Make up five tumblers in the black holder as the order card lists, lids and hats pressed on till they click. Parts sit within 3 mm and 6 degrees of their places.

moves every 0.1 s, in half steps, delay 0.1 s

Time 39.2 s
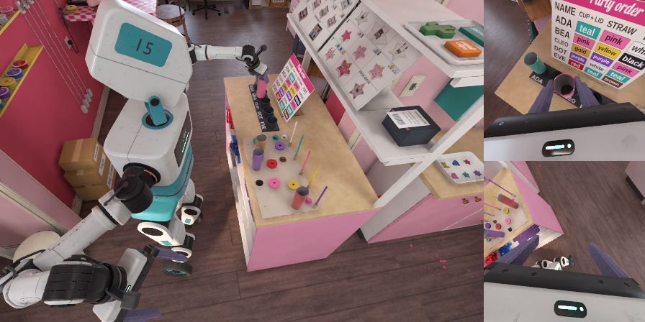C552 R465673281544589515460534415128e379662280 L541708562539582542574500433054e441660538

hold
hold
hold
L507502532
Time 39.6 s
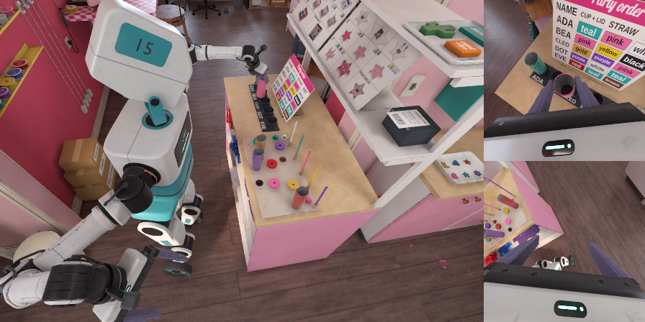C552 R465673281544589515460534415128e379662280 L541708562538582543575500433054e441660538

L514506564
L516510572
L516508565
L511506545
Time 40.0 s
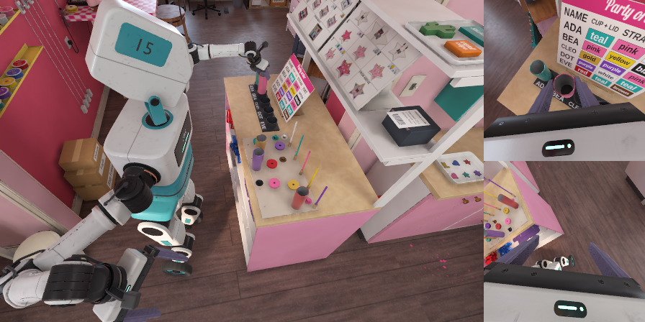C552 R465673281544589515460534415128e379662280 L544710575538582542575500433054e443661538

L505510526
L502522513
L501536505
L502544501
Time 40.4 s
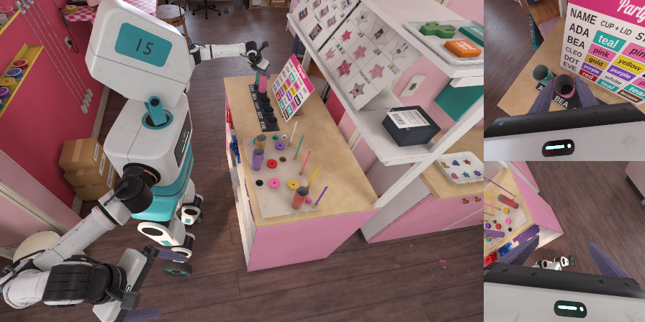C552 R465673281544589515460534415128e379662280 L545714580538582543574500433054e446661538

L500548500
L498538499
L498524499
hold
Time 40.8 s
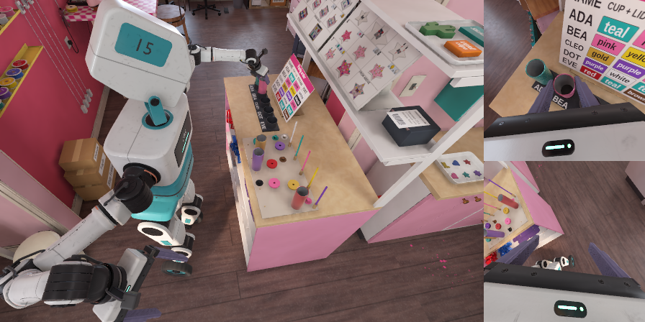C552 R465673281544589515460534415128e379662280 L545723580538582543575500433054e446661538

L500502500
hold
hold
L500502500500500500523
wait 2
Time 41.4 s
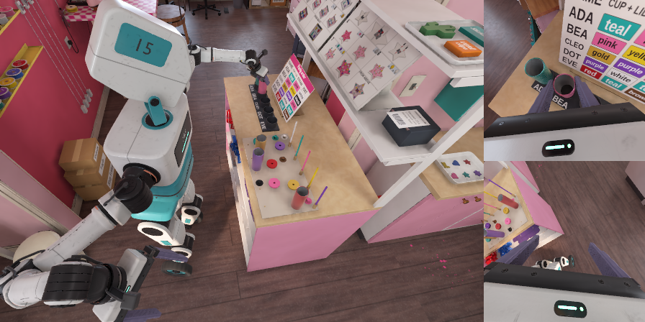C552 R465673281544589515460534415128e379662280 L545724580538582543575500433057e446661538

hold
hold
hold
L494486494500504500500
L485462482500512500500
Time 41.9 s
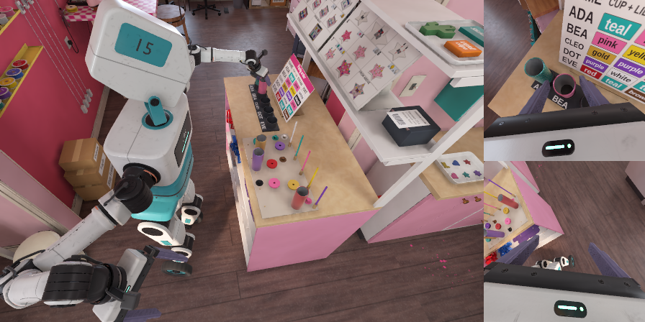C552 R465673281544589515460534415128e379662280 L545724580538582543574500433077e446662538

L479452469500522500500
L479458460500530500500
L483468450500534500500
L489476440500536500500
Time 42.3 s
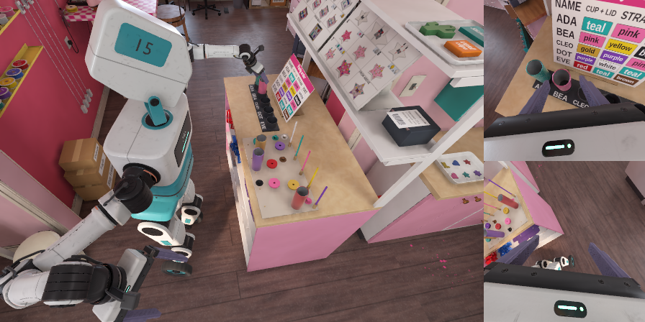C552 R465673281544589515460534415128e379662280 L541714573546582535561500421077e437659538

L495482432500536500500
L499486423497536501500
L500490412497536501500
L504490405500536500500e491504499
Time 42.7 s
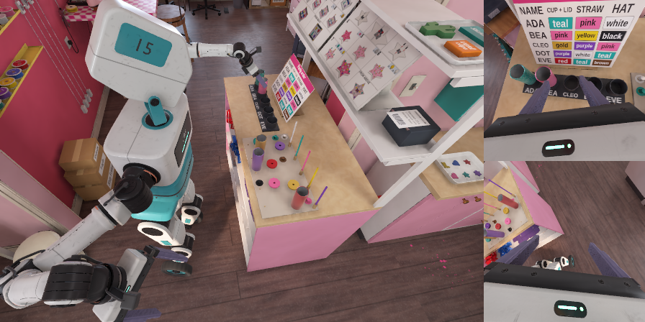C552 R465673281544589515460534415128e379662280 L540710556554582521536500407077e429658537

L505492401500536500500e496508500
L504494398497536501500
L501496394497536501500
L502496390499536502500
